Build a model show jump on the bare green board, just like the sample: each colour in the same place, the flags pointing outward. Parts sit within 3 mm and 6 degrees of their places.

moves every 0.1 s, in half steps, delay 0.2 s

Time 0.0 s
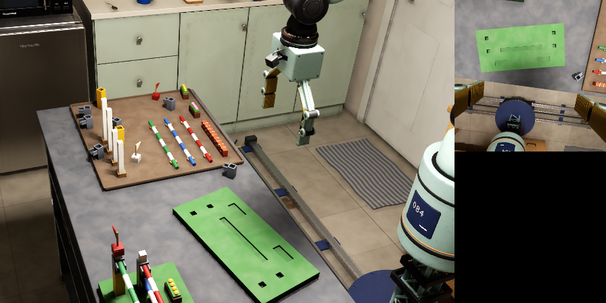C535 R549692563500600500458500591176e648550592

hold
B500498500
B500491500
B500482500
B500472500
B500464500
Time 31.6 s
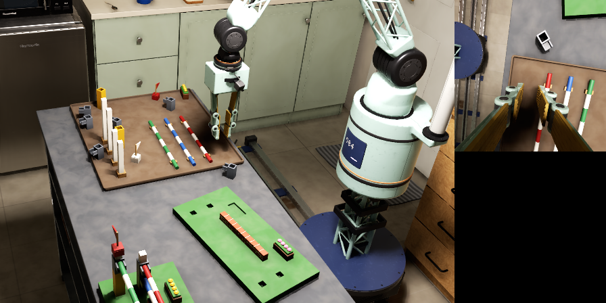C535 R510752646500600498410500457030e572570667

R459502603504506500500
R458502601505506502500
R457502601505506502500
R457502601504506500500
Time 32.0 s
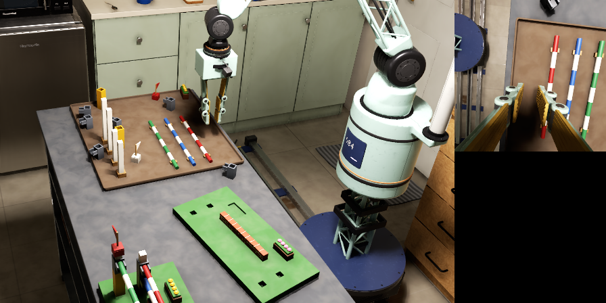C535 R501753668501600498408500461030e567571680

R457502601504506500500
R458502601503506503500
R459502603503506503500
R457502603505506502500
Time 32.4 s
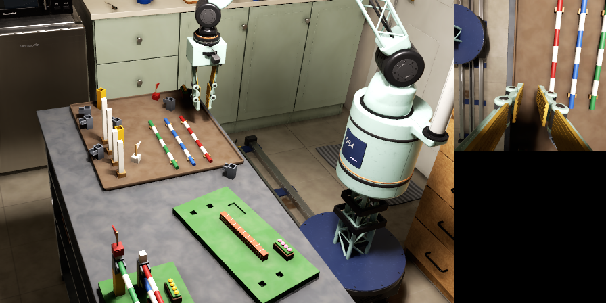C535 R492753691501600498406500465030e562573693

R457502601504506500500
R458504599
R459504596503504503500
R464502588503504503500
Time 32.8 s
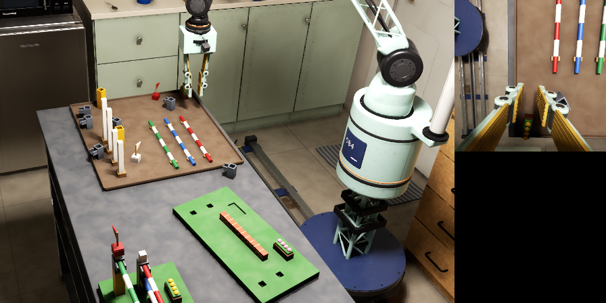C535 R483753713501600498405500469030e558577706

R468502577
R473502561505502502500
R477500546
R487500531
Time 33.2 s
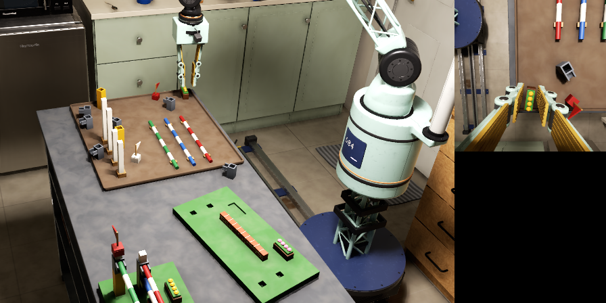C535 R476754731501600498404500471030e554581718

R491502521503500501500
hold
hold
hold
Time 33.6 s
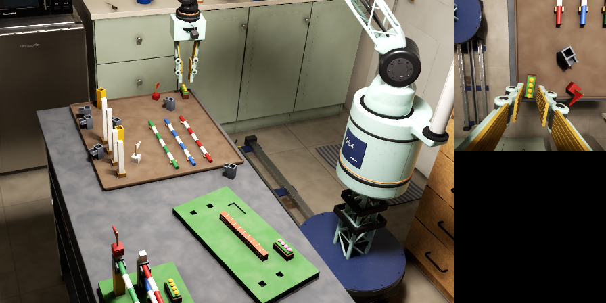C535 R473754738500600499404500471030e553583721

hold
R500512500
R500524500
R500538500
